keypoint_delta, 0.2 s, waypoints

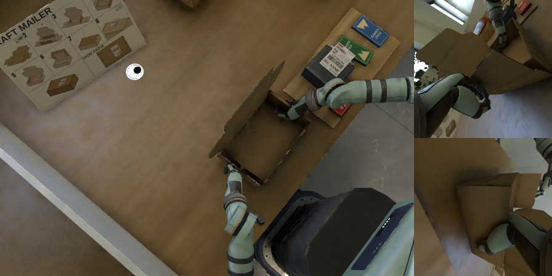R 252 1392 411, -47 74 48, -63 9 -77, 5, tips 9 30 104, 17 48 104, 4 48 104. L 70 1311 160, -24 94 22, -8 21 -97, 6, tips 15 -36 99, 18 -50 102, 3 -59 103. Base. Camera 1422, 0 98 21, 100 0 0

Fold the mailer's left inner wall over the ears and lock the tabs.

R501507500495498497501498504t504513496i500496499m500498499 L502498502497503503515485549t498519506i500488503m500497502 B501501500
